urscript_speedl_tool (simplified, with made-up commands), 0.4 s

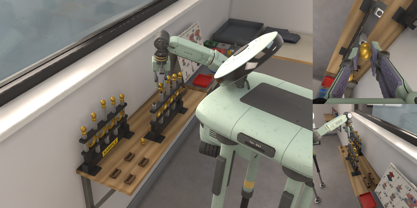R 22 803 1421, -1 99 14, -100 0 -4, 22. Base. Camera 1096, 0 55 84, 100 0 0

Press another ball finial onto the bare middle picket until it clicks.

speedl(in_tool([-0.004, -0.011, 0.002, 0.01, 0.01, 0.01]), a=5)
rq_move(255)
set_base([0.000, 0.000, 0.000])
